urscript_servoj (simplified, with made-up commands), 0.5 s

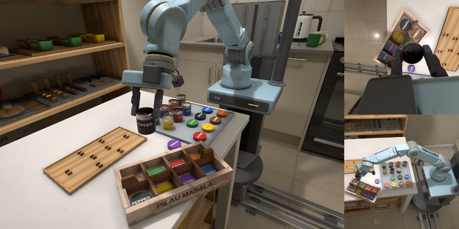R joints 4 50 14 61 -20 51 -24, 791 45 209, 43 12 -90, 28 -96 1, 40. Torso joints 459. Base. Camera 1078 299 400, -72 -52 -46, -56 82 -3
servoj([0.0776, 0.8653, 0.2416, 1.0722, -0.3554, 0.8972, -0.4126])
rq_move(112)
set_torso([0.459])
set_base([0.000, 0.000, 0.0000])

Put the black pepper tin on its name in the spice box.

servoj([0.0636, 1.2025, 0.3509, 0.5905, -0.4110, 1.1309, -0.8364])
rq_move(145)
set_base([0.000, 0.000, -0.0001])
